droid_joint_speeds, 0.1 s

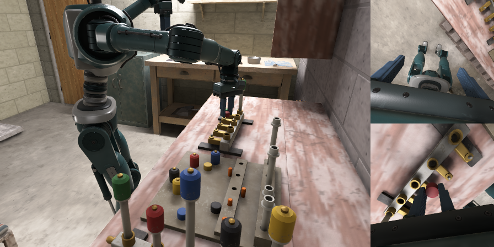R joints 88 51 -103 96 -92 76 -63, 476 -262 108, -1 1 -100, -95 -32 1, 25. L joints 121 28 -82 115 -56 98 -88, 301 59 389, 0 0 -100, 0 -100 0, 110. Torso joints 483. Base. Camera 96 -1094 458, 23 89 -40, 97 -25 0

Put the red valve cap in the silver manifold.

[-0.11, -0.69, 0.05, -0.42, 0.02, -0.02, 0.68, 1.00, -0.04, 0.00, -0.03, 0.05, -0.05, -0.05, 0.02, 0.00, 0.026, 0.000, 0.000, 0.00]
